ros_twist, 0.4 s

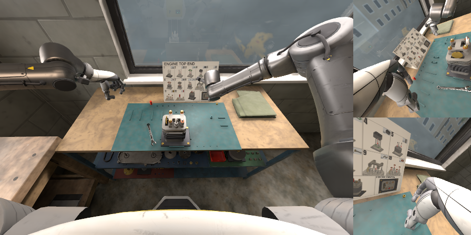R 742 -247 139, 4 0 -100, 65 -76 2, 12, tips 16 31 122, 18 71 124, 7 47 80, -11 44 71. L 581 287 297, 0 0 -100, -81 58 0, 13, tips 16 -30 123, 18 -72 124, 7 -47 80, -11 -44 71. Base. Head 0 50. Camera 133 1 668, 64 0 -77, 0 -100 0

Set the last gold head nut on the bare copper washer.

right_twist: {linear: {x: 0.124, y: -0.140, z: -0.161}, angular: {x: 0.00, y: -0.03, z: -0.69}}
right_gripper: {position: 0.012}
right_thumb: {thumb_x: 0.000, thumb_y: 0.000, thumb_z: 0.000}
right_index: {index_x: 0.000, index_y: 0.000, index_z: 0.000}
right_middle: {middle_x: 0.000, middle_y: 0.000, middle_z: 0.000}
right_ring: {ring_x: 0.000, ring_y: 0.000, ring_z: 0.000}
left_twist: {linear: {x: 0.000, y: 0.000, z: 0.000}, angular: {x: 0.00, y: 0.00, z: 0.00}}
left_gripper: {position: 0.013}
left_thumb: {thumb_x: 0.000, thumb_y: 0.000, thumb_z: 0.000}
left_index: {index_x: 0.000, index_y: 0.000, index_z: 0.000}
left_middle: {middle_x: 0.000, middle_y: 0.000, middle_z: 0.000}
left_ring: {ring_x: 0.000, ring_y: 0.000, ring_z: 0.000}
cmd_vel: {linear: {x: 0.000, y: 0.000}, angular: {z: 0.000}}
head: {pan: 0.00, tilt: 0.00}
